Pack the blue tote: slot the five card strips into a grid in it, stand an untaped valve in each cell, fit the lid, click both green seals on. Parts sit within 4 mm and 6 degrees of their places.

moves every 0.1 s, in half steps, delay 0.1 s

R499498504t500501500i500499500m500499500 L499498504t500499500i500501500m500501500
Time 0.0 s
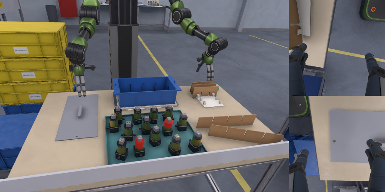C531 R421622470500600500531500405126t500425646i512574647m488574647e426538536 L610622533500600500469500595126t500575645i512426647m488426647e568538583

R500498494492500500500t500509500i500491500m500491500 L505498495493500494500t500491500i500509500m500509500
R497496479481498501500t500512500i500488500m500488500 L515498483481500487500t500488500i500512500m500512500
R494494482471496500500t500511500i500489500m500489500 L513492483471500478500t500489500i500511500m500511500
R490490499464492503500t500510499i500490499m500490499 L503480497464500472500t500489500i500511500m500511500
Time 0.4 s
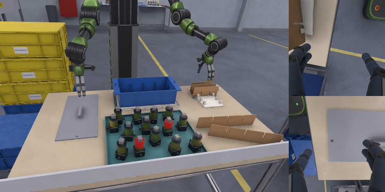C531 R421622468500600495532495405111t500435646i512564647m488564647e426539537 L612622531504600495469506595112t500565646i512436647m488436647e567539584

R486488523462488504500t500511500i500489500m500489500 L490468514461500469500t500489500i500511500m500511500
R480480544459482506500t500511500i500489500m500489500 L483454524457498468500t500489500i500511500m500511500
R468468574461470512500t500512500i500488500m500488500 L481426524453486469500t500489500i500511500m500511500
R454454602470458519500t500511500i500489500m500489500 L482406520449472476500t500489500i500511500m500511500
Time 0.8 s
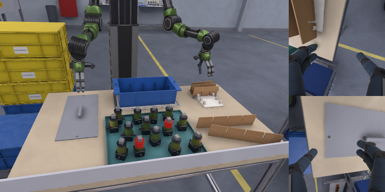C531 R419620470499597474539477411086t500447646i512551647m488551647e425550553 L611617532520595474471531591087t500553646i512449647m488449647e556552599

R442438615485444525500t500511500i500489500m500489500 L485416510451456491500t500489500i500511500m500511500
R433430619500438529500t500511500i500488500m500488500 L488446505455444506500t500489500i500511500m500511500
R430426616515434529500t500512500i500488500m500488500 L490474499463438521500t500489500i500512500m500512500
R427428611526432526500t500512500i500488500m500488500 L492490498471434530500t500488500i500512500m500512500
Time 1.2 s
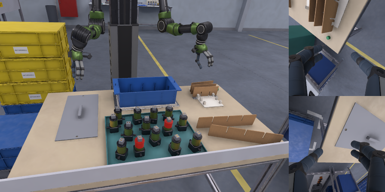C531 R408609490496594466569478431056t500463646i512536647m488536647e425561583 L609605533534584457450555567058t500538646i512463647m488463647e547559613

R428430605536432520500t500512500i500488500m500488500 L493492496478432536500t500488500i500512500m500512500
R429432601544434514500t500513500i500487500m500487500 L492494498483432541500t500487500i500513500m500513500
R430432599546436506500t500507498i500495499m500495499 L492494498489430542500t500493498i500505499m500505499
R431436595543438501500t500523491i500482494m500482494 L492494498494430544500t500478492i500517495m500517495
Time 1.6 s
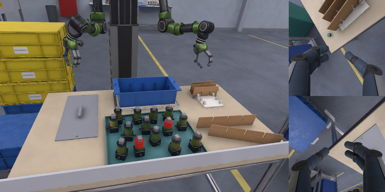C531 R398598506497599485591496459029t500477646i512523647m488523647e424563591 L608604533532586460420547536030t500524646i512476647m488476647e548559614

R442444584533446499500t500506499i500495499m500495499 L493492496503428544500t500496499i500504499m500504499
R453456566523456500500t500519493i500484495m500484495 L493492496508426546500t500482493i500515495m500515495
R472472542513472499500t500493504i500504503m500504503 L493492496513424545500t500506503i500497502m500497502
R486486523t500491503i500505502m500505502 L493494496515422543500t500490497i500508498m500508498
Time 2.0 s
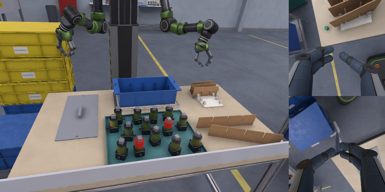C531 R390591517500600499598500482002t500492641i512511643m488511643e424563594 L607603532525593472404528506006t500510641i512487644m488487644e552557611

Rt500488505 L493494496521420539500t500510505i500493503m500493503
Ri500504501m500504501 L493494496522418535500t500508503i500495502m500495502
L491492494523416531500
L489494495520412524500
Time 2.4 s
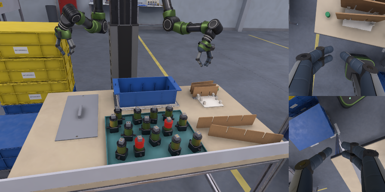C531 R389590519500600500599500486021t500480646i512518646m488518646e424563596 L606603531511599493409507460020t500519645i512482646m488482646e557554606

L489494495516410517500
L488494497510408509500
L488494499505406505500
L488494499504406501500
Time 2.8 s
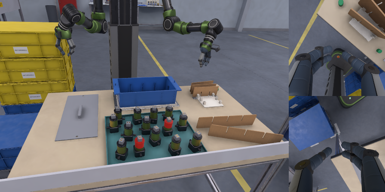C531 R389590519500600500599500486021t500480646i512518646m488518646e424563596 L604602531504600505439506421022t500520645i512481646m488481646e555555606

L488494497502406501500
L490494497502406499500
L490494497501408498500
L490494497501412498500
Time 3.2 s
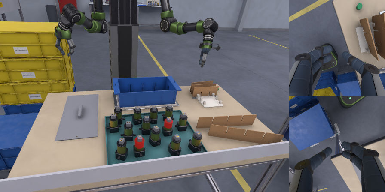C531 R389590519500600500599500486021t500480646i512518646m488518646e424563596 L602601530501600508486508401022t500520645i512481646m488481646e551557610

L492494498500424500500
L492496498500440500500
L496496499500462500500
hold
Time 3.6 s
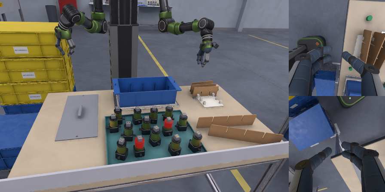C531 R389590519500600500599500486021t500480646i512518646m488518646e424563596 L601601530498600508520508402022t500520645i512481646m488481646e548558611

hold
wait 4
L499498504
L498498506
R499500504
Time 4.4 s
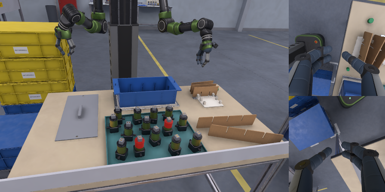C531 R389590519500600500599500486021t500480646i512518646m488518646e424563596 L601601530498600508525508403022t500520645i512481646m488481646e548558611

hold
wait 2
R499498502
R499492502 L499492502
R499478502e501482498 L499478502e501482498
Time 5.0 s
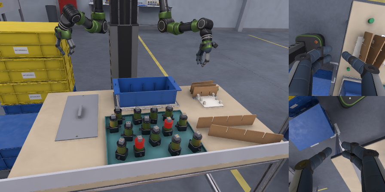C531 R389590519500600500599500486021t500480646i512518646m488518646e424563596 L601601530498600508525508403022t500520645i512481646m488481646e547558611

R499464502e500464500 L499462502e501464498
R499454502e500450500 L499452502e501450498
R499460502e500454500 L499458502e501454498
R499474504
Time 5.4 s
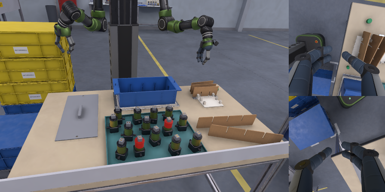C531 R389585519500600500599500486021t500480646i512518646m488518646e424557596 L601595530498600508525508403022t500520645i512481646m488481646e547552611

hold
hold
hold
hold
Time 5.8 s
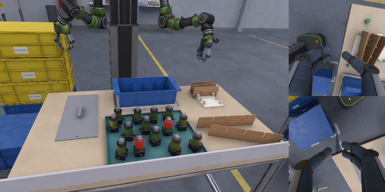C531 R389582519500600500599500486021t500480646i512518646m488518646e424555596 L601593530498600508525508403022t500520645i512481646m488481646e547551611

B504500499
R499498502 B511500498
B519500497
B527500496
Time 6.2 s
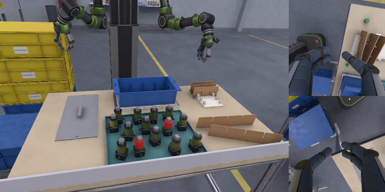C531 R389582518500600500599500486021t500480646i512518646m488518646e424555594 L601593529498600508524508403022t500520645i512481646m488481646e548551609

B534499495
B540499493
B545499492
L498498501 B550499492
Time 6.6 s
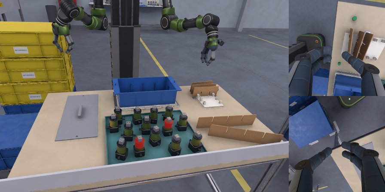C531 R392582504500600500599500484021t500480646i512518646m488518646e429555578 L604593511498600508523508403022t500520645i512481646m488481646e553551590

B554499492
B557499491
B559499490
B560499490
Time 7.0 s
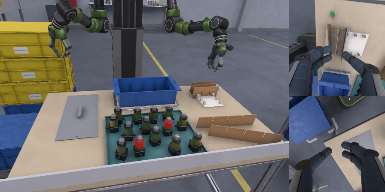C531 R395582487500600500598500482021t500480646i512518646m488518646e433555562 L607593489498600508521508402022t500520645i512481646m488481646e557551572

B560499490
B560498490
B558498490
B555499491
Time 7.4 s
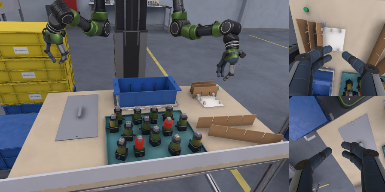C531 R398582465500600500598500479021t500480646i512518646m488518646e438555539 L610593461498600508518508402022t500520645i512481646m488481646e562551546

B551499492
B546499493
B541499493
B535500494
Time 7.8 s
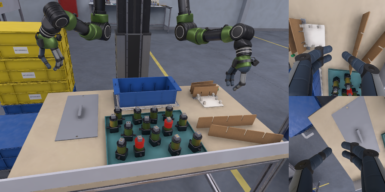C531 R400582446500600500597500476021t500480646i512518646m488518646e442555520 L612593436499600508515508402022t500520645i512481646m488481646e566551523

B528500495
B521500497
B513500498
B506500499
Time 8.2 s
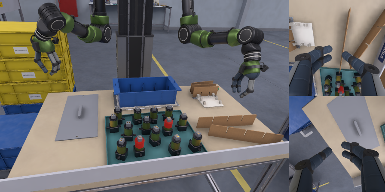C531 R401582435500600501597500475021t500480646i512518646m488518646e444555508 L613593423499600508514508401022t500520645i512481646m488481646e568551510

hold
hold
hold
hold
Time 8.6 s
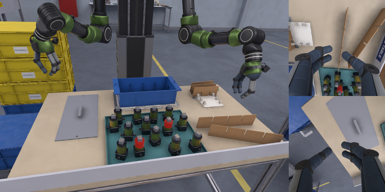C531 R401582435500600500597500475021t500480646i512518646m488518646e444555507 L613593422499600508514508401022t500520645i512481646m488481646e568551508

hold
hold
hold
hold
